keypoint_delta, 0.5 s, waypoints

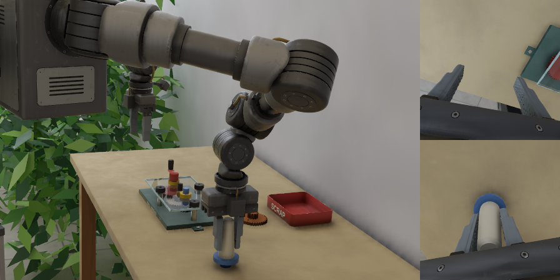R 64 573 1285, 0 100 0, 94 0 35, 31. L -178 484 1826, 0 100 0, 48 0 -88, 80. Base. Camera 627, 1 26 97, 100 -5 0

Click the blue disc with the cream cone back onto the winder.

R441419669530501511471500489 L500500499500501501500501501 B500500500
